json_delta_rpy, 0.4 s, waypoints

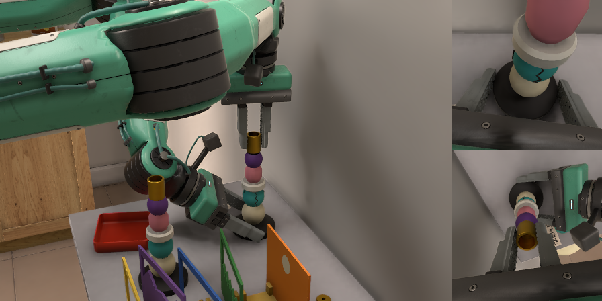R 640 -65 175, -1 0 -100, -98 18 1, 23. L 638 -64 15, 81 -15 -57, -18 -98 0, 76. Camera 344 -905 590, 25 86 -44, 96 -29 -2

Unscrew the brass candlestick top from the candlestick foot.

{"right": {"position": {"x": 0.0, "y": 0.3, "z": 0.5}, "rotation": {"roll": 0.6, "pitch": -0.1, "yaw": 53.5}, "grip": 0.00}, "left": {"position": {"x": 0.1, "y": -0.4, "z": 0.4}, "rotation": {"roll": -0.1, "pitch": 0.0, "yaw": 0.7}, "grip": 0.60}}
